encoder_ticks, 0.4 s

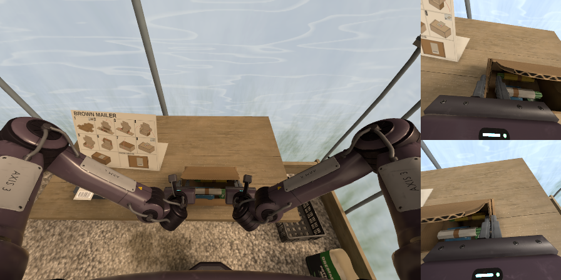R joints 81 27 -141 112 0 -74 136, 457 -110 961, 79 -1 -62, -3 -100 -2, 2. L joints 82 27 -143 112 3 -73 134, 458 110 961, 79 0 -61, 2 -100 2, 22. Torso joints 910. Base. Head 0 49. Camera 134 0 1617, 65 0 -76, 0 -100 0
2970,2356,442,3323,2046,1207,3597,2,2977,2355,425,3324,2083,1217,3572,22,910,0,0,2048,2048,2609

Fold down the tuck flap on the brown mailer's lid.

2970,2355,440,3322,2048,1208,3598,0,2997,2363,410,3381,2092,1179,3569,22,910,0,0,2048,2048,2609
